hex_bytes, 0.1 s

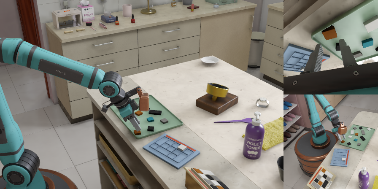R -42 802 1233, 44 90 5, -11 0 99, 35. Camera 849, -1 47 88, 100 3 0

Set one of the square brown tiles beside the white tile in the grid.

81080A8157E68017CCAED
